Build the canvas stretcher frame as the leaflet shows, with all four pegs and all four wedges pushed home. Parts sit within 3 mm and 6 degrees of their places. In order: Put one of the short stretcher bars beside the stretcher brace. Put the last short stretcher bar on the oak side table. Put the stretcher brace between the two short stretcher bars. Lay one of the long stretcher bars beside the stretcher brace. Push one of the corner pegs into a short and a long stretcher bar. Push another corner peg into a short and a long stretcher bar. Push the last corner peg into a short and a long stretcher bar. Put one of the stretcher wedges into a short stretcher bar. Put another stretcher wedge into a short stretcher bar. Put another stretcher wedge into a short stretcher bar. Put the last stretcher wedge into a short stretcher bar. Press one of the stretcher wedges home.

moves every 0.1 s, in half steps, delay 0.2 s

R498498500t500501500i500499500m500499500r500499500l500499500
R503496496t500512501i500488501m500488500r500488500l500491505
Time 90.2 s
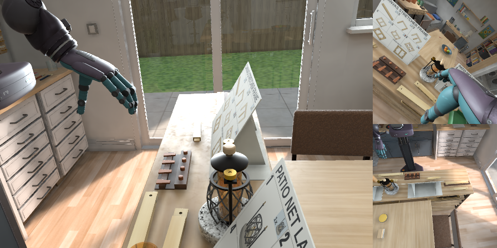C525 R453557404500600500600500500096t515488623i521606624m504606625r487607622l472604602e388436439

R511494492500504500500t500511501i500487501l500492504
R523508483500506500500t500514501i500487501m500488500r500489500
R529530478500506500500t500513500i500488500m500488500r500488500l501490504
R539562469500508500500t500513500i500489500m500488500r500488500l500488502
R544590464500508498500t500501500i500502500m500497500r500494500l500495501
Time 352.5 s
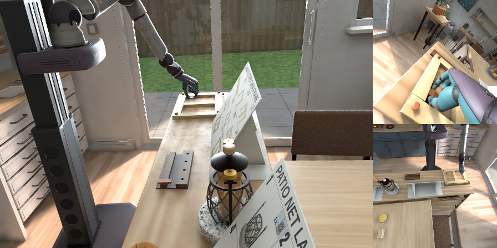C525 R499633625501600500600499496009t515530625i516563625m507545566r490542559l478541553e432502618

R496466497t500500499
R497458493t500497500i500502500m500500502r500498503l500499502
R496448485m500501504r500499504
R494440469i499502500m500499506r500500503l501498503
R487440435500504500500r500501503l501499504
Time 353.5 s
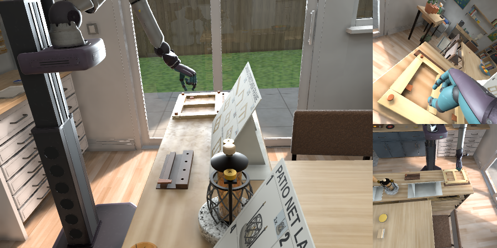C525 R496616609501600500599499488011t515529624i515565625m507544573r490541565l479539559e436483609

R476492357500544500500r500499501
R477494355500544500500
R477496355500544500500
R476496357500542500500
R478496357500542500500
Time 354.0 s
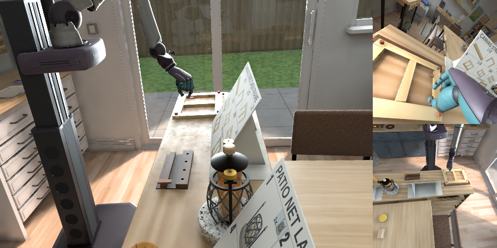C525 R492614580501600500591499459011t515529624i515565625m506544574r490540566l479539559e443478599

R478498357500542502500
R476498357500542502500
R476498357500542500500
R476498357498542500500
R476498357498542500500
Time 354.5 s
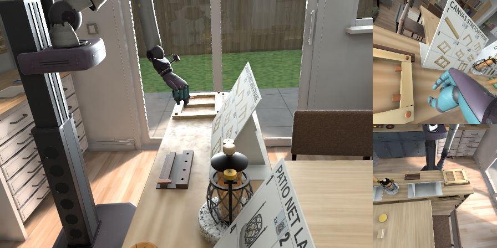C525 R487614551500600500575500433011t515529624i515565625m506544574r490540566l479539559e453477586

R476498357500544500500
R478498357500544500500
R478498357500542500500
R478498357500542500500
R476498357500542500500
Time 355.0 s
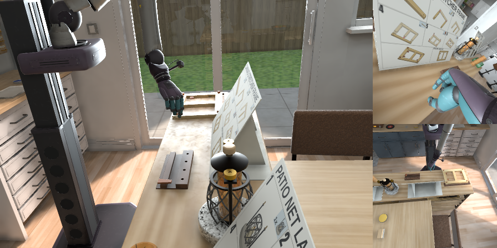C525 R483614521500600500551500414011t515529624i515565625m506544574r490540566l479539559e461478570

R476498357500542500500
R478500357500542500500
R478500357500542500500
R478502357500544500500
R478502359500544500500
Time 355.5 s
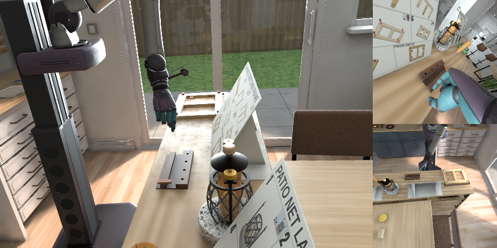C525 R479614492500600500522500403011t515529624i515565625m506544574r490540566l479539559e466481555

R478504361498544500500
R480506362498540500500
R480510362498532500500
R480518362500524500500
R478532373
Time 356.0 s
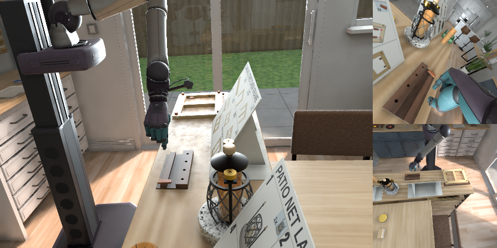C525 R475615463500600500492500400011t515529624i515565625m506544574r490540566l479539559e472500555

R480546390
R485550425
R490548456498500500500
R497532481
Ri500501501
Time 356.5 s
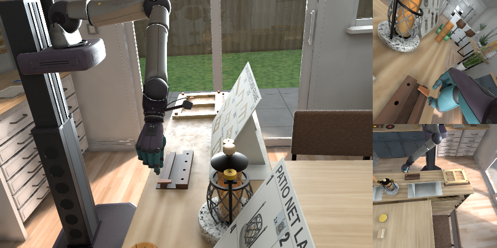C525 R471623440500600501484501401011t515529624i515565625m506544574r490540566l479539559e473514537

R498504500
hold
hold
Ri500499499
hold
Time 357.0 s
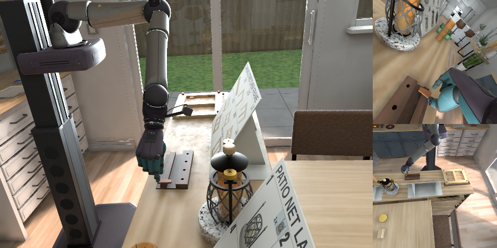C525 R471626438500600500484500401012t515529624i515566626m506544574r490540566l479539559e473518534

hold
R499500504
hold
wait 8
R506500499t501502500
R515500496500498500500t500505499i500497500m500500498r500501498l500500499
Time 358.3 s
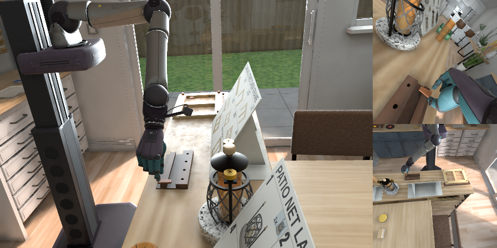C525 R471626439500600500484500401011t515528624i515565625m506544574r490540566l479539559e473518535

R515502496t500502500i500499500m501500500r500501500l501500500
R510504497t500504499i500497499m500500498r500500498l500500499
R502508500t501500500i500499500m500500501r500500501l500500501
R498510500t500503499i500497499m500500499r500500499l500500499
R498512500i500498500m500500498r500500498l501501498
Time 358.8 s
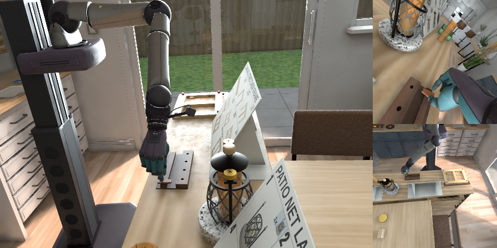C525 R474627438500600500485500401006t515532624i516563625m506544573r490540565l479539559e473520535

R498512500t500499501i500500501m500500501r500500501l501500500
Rt500501500i500499500m500500501r500500501
R498504502t500502500m500500499r500500499l500500499
R498502502t500499500i499500500m500500501r500500501l500500501
Rt500503501i500498501
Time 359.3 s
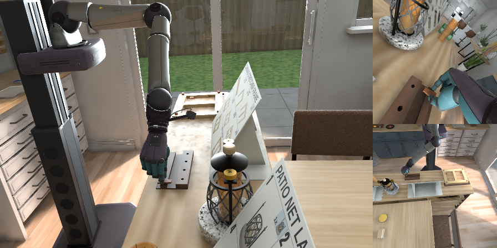C525 R474629438500600500485500401004t515533624i516561625m506543573r490540565l479539559e473523535

hold
Rt500504500i501495500
Ri500497499
Rt500504498i500496498m500500498r500500498l500500498
R496500499500498500500t500505498i501495498m500500497r500500497
R492500501500496500500m500500497l500500497
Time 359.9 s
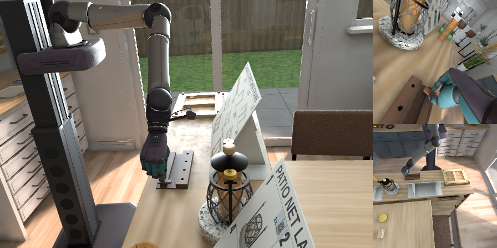C525 R474630438500600500485500401000t515536625i516559626m506543574r490540566l479539560e473523535

R490500501500494500500m500500497r500500497
R490500501500494500500m500500497l501501498
R492500501500494500500i500498500r500501498
Rt500502500l500501499
R496496501t500499500i500501500m500500501r500501500l500500501
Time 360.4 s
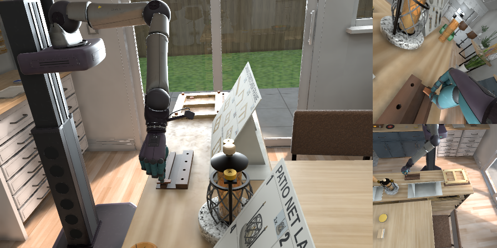C525 R473629438500600500487500401000t515539623i517556624m506544570r490540562l479539556e473520533

R496494501t500493501i499507501m500500502r500500502
R488490502t500489501i499511501r500499505l500500502
R482488501t500489501m500500502r500498503l500500502e498478488
R482490501i499506500m500500502r500500502e498482488
Rm500500502r500500501l500500501
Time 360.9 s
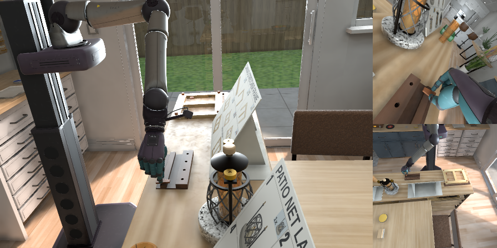C525 R472629438500600500489500401004t515533624i516561625m507544571r490541563l479540557e473517531

Rm500500502
Rm500500502l500499501
hold
hold
Rl501500501
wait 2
R498502502
R500508502
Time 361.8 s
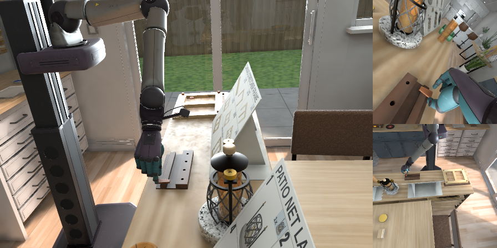C525 R470628438500600500489500401014t515526625i515567625m507544574r490540566l479539560e472514529

R500512502
R500512502
R498512502
R496510501
R496508501
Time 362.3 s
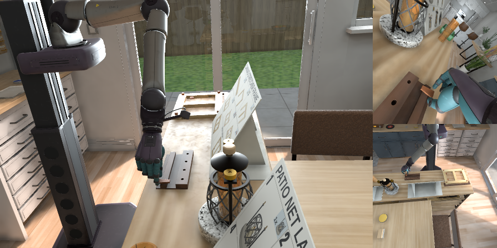C525 R470630439500600500489500401014t515526625i515567625m507544574r490540566l479539560e472516529

R498504500
R498502500
hold
R498500502
hold
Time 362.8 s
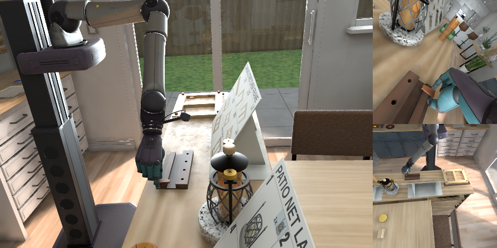C525 R470631439500600500489500401014t515526625i515567625m507544574r490540566l479539560e472517529

hold
Rt500506500i500495500
R498498500500500498500
Rt500506500i500495500
Rt500505500i501495500
Rt500503499i500497499
Rt500508497i501492497m500500498r500501498l500500498
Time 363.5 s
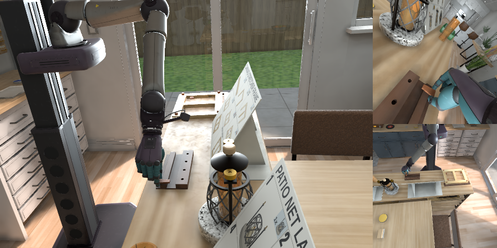C525 R470631439500600500489500401007t515531625i515563626m507544574r490540566l479539560e472516528

Rt501512496i502488496m500500497r500500497
Rt501513496i502488496l501500497
Rt502513496i502488496m500500497r500500497
R498494502m500500497r500500497l501500497
R498488502m500500497r500500497
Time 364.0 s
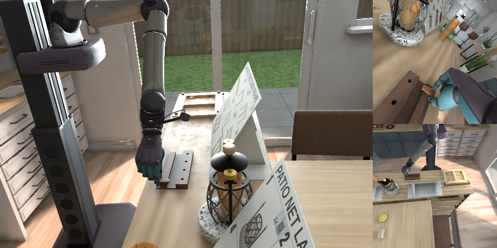C525 R470631439501600500489500401005t515533624i516561625m507544572r490540563l479539557e472516528

R498480502m500500497r500500497l500500498
R498472500m500500497r500500497l500500498
R498466500
R501458506500498500500m500500497r500501498l500501498
R503448519
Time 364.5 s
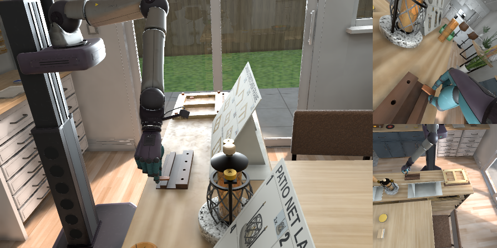C525 R470628439501600500489500401005t515533624i516561625m507544567r491540559l479539554e472513528

R510446544500490500500
R516452573500478500500m500501498r499501499l500501499
R522464600500466500500
R529474619500458500500
R537480633498454500500r500501499l500501499
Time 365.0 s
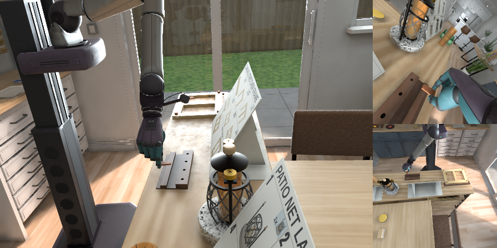C525 R472619446500600500496500400005t515533624i516561625m507545564r490541557l479541552e471500530

R540486639498454500500
R540492641500454498500
R538494639500456498500
R537494637500456498500
R536494639500456498500
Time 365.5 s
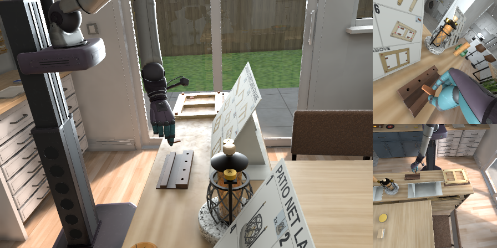C525 R480615474500600499528499404005t515533624i516561625m507545563r490542556l478542551e464481525

R536496639502458500500
R536496639502458500500
R537496637500458500500
R537494637500458498500
R537496637500458498500
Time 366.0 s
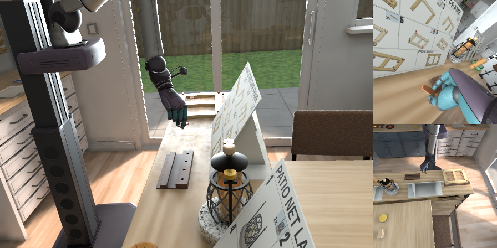C525 R488614503501600499556499417005t515533624i516561625m507545563r490542556l478542551e464477536

R537494637500458498500
R537494637500458498500
R539494637500458498500
R539494635500458500500
R539494635500458500500
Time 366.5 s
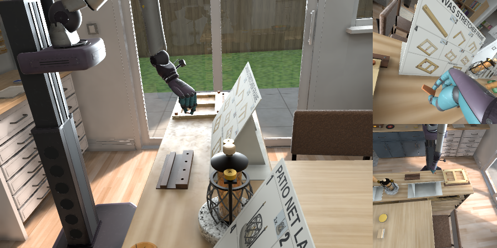C525 R496613531502600499578498438005t515533624i516561625m507545563r490542556l478542551e463475551

R539494635500458500500
R539494635500458498500
R539496635502458498500
R539496635502458498500
R539498635502458498500
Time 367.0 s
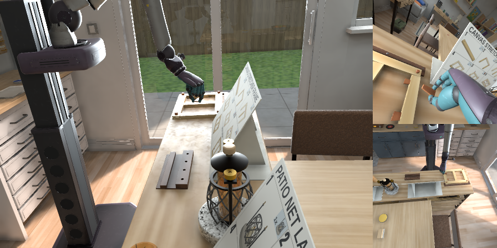C525 R505613560502600499593498464005t515533624i516561625m507545563r490542556l478542551e460475566

R539500635500460498500
R539504633500466500500
R541510633500478500500e476536583
R541518631500488500500e465550602
R540528629e449570624
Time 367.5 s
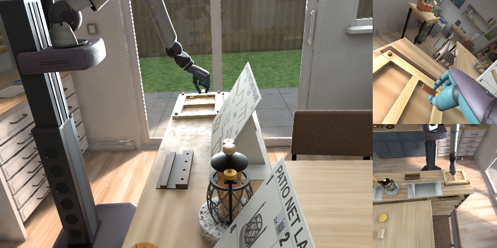C525 R514613588502600501600498491005t515533624i516561625m507545563r490542556l478542551e457478578

R535542618e440590633
R529558603502498498500e452602608
R521564576e479596564
R514562544
R507546519
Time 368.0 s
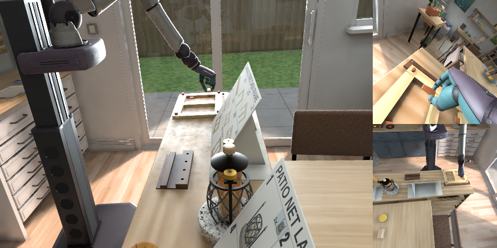C525 R522622613502600501600498495005t515533624i516561625m507545563r490542556l478542551e448493602

R501526506
hold
hold
hold
hold
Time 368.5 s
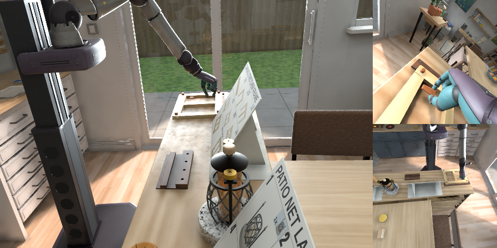C525 R523629617503600501600497495005t515533624i516561625m507545563r490542556l478542551e448503605

hold
hold
R497498493
hold
R497498493
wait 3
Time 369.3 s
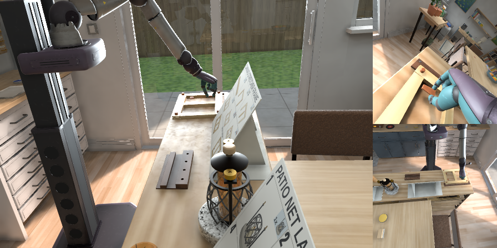C525 R523629617503600501600497495005t515533624i516561625m507545563r490542556l478542551e448503605

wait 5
R496498497500502500500
R496502497500508500500
R492506499498514500500
R490510499498516502500
R490512499498514502500
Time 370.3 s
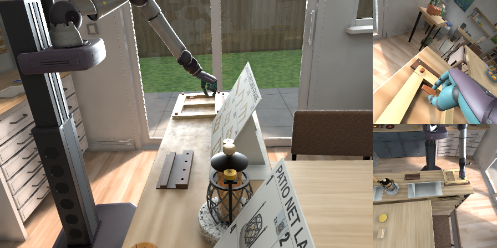C525 R523630617503600501600497493005t515533624i516561625m507545563r490542556l478542551e448503605

R494512499500510502500
R496512501t503512496r500501500
R498510502
R498510502
R498504502
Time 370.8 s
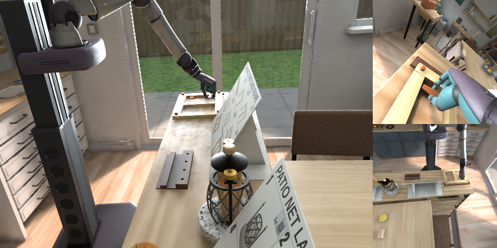C525 R522632617502600500599498485006t516533624i516561625m507545563r490542556l478542551e451505603

R497502504
R499498506
R499498508500498500500t500512496
R501498510
R500498512500496500500
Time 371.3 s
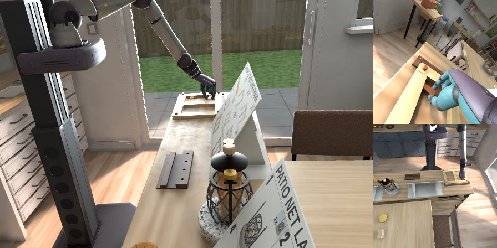C525 R522633619502600500599498485005t517533624i516561625m507545563r490543556l478542551e451506603

R500498514500496500500
R500498512500494500500
R500498512
R500498512500496498500
R500498512500496498500
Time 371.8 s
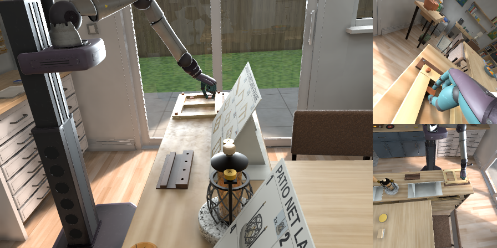C525 R522633621501600500599499488006t516533624i516561625m507545563r490543556l478542551e452507602

R499498510
R499498506
hold
hold
hold
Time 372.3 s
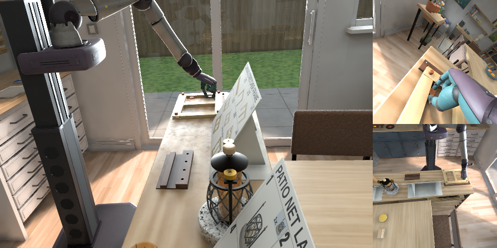C525 R523633624502600500599498490006t516533624i516561625m507545563r490543556l478542551e452507602

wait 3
R498498498500498500500t500512497i502488496
R498498498500492500500
R498498498500490500500
hold
R498498498500496500500
hold
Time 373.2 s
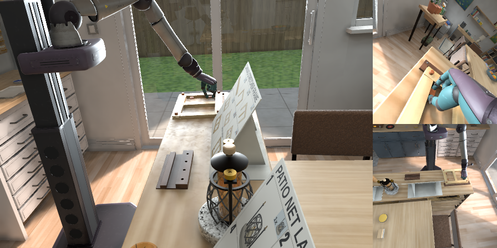C525 R523634624502600500600498493006t516533624i516561625m507545563r490543556l478542551e451507603

hold
hold
R496496497t500508498i501493498
Rt500501500i500499500
Rt500498500i500502500
hold
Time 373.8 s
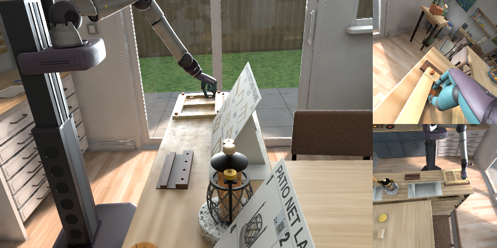C525 R523634624502600500600498495006t516532624i516561625m507545563r490543556l478542551e451507603

hold
hold
hold
R498494498
R498488498
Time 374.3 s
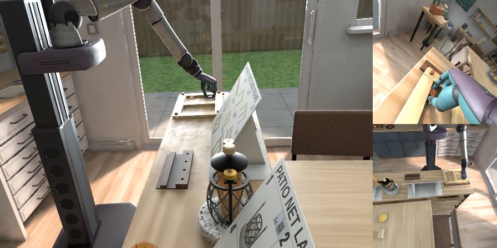C525 R523633624502600500600498495009t515530624i516563625m507545563r490543556l478542551e451507603

R498482498
R496474497
R496466497t500499500i500499500m500500502r500499502l500499501
R497460495t500506500i500497500m499499511r500497510l501497509
R490454484t500505500
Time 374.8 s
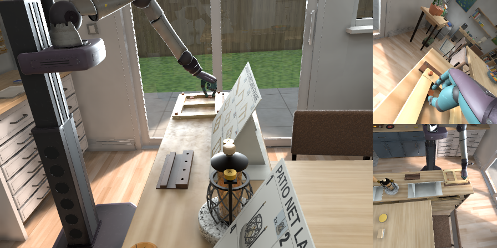C525 R523630624502600500600498495009t515530624i516563625m507545563r490543556l478542551e451505602

R480454471t500505500i500496500
R463460450t499505500i500496500m500500503
R450470430i500496500e479448503
R436478410500500502500t499505500i500496500e507438465
R430482397t500505500i500496500
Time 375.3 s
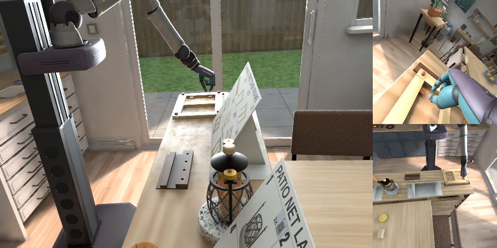C525 R520622619502600500600498495000t515537625i516558625m506544574r490540566l479539560e448496603

R423488390i500496500
R421490389t500503500i500495500
R419492391t500503499i500498499
R419494391t501508497i501493497m500500498r500501499l500500499
R419496391502500502500t501510497i502491497m500500497r500500497l500500497
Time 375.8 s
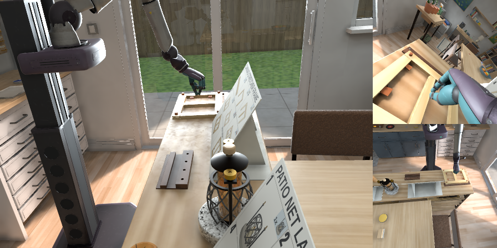C525 R505619598502600499600498494000t515541625i516554626m506544574r490540566l479539560e453484590

R419500389t501505499i501497499m500500497
R419504389t500502499i500501500r500500498
R419510389m500500501r500500501l500500501
R424518396500500502500
R431530405m500500502r500500502l500500502
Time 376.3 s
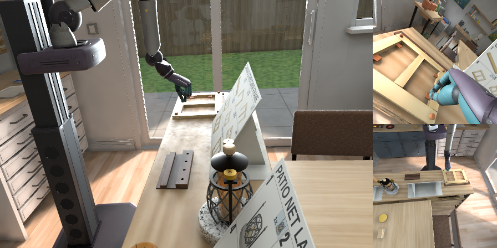C525 R488619575501600500600499494000t514540625i517551625m506544571r490540563l479539557e461480572

R448538428i500501500
R465542452m500500501r500500501
R481532475m500500501
hold
R497506495
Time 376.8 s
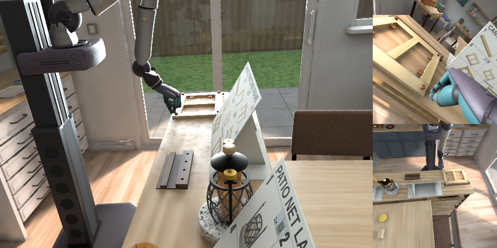C525 R477626559500600500600500494000t514539625i517551625m506544574r490540565l479539559e467488560

hold
Rt500503499
hold
hold
hold
hold
R498500500
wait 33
Ri500502500
hold
hold
hold
hold
hold
hold
hold
hold
hold
hold
Rt500503499
hold
hold
hold
hold
Ri500501500
Rm500500499
hold
Ri500502500
hold
hold
hold
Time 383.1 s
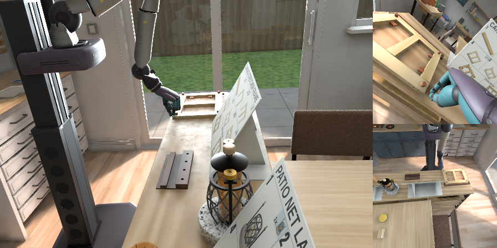C525 R477627559500600500600500494000t514539625i518550625m506544573r490540565l479539559e469491559

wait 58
R500508500
R500518500
R500526500
R500526502
R499518504
R499510506
R499504506
